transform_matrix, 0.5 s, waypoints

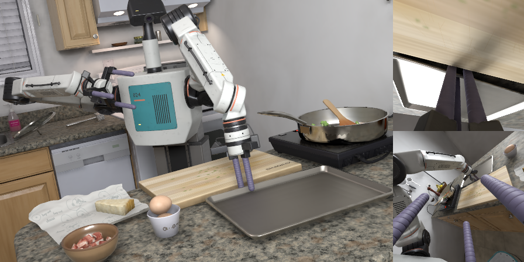R 420 45 279, 29 94 -16, 95 -30 0, 116. L 622 477 15, 13 13 -98, -95 29 -9, 19. Camera 1677 731 424, -92 -33 -21, -31 94 -13
right matrix: 0.049 0.954 0.294 0.420 0.148 -0.298 0.943 0.045 0.988 -0.003 -0.156 0.279; gripper: 0.116
left matrix: -0.270 -0.955 0.126 0.622 -0.950 0.285 0.126 0.477 -0.156 -0.086 -0.984 0.015; gripper: 0.019

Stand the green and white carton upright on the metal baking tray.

right matrix: 0.048 0.954 0.295 0.420 0.149 -0.299 0.943 0.046 0.988 -0.002 -0.156 0.279
left matrix: -0.263 -0.963 0.066 0.621 -0.962 0.267 0.062 0.473 -0.077 -0.047 -0.996 0.037; gripper: 0.007
